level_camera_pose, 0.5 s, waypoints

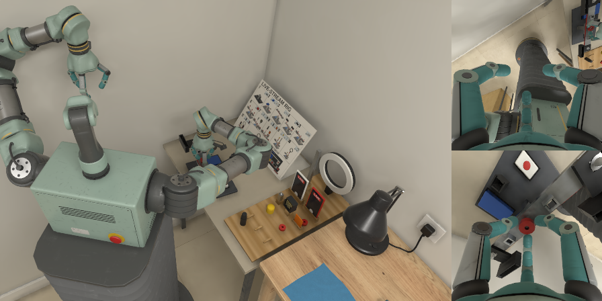R -29 1185 1048, 0 100 0, -81 0 -59, 34, tips 0 -25 147, 23 11 146, -20 14 146. L -408 769 965, 0 100 -1, 83 1 56, 59, tips 0 38 139, 32 -19 139, -32 -19 139. Base. Camera 1340, 4 73 68, 100 -6 0
R493796512500600500419500441034t500500500i500500500m500500500 L398692491500600499583501556059t500500500i500500500m500500500 B500500500

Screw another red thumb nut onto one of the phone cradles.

R493792511500600500419500441040t500496500i503504500m495501500 B500501500
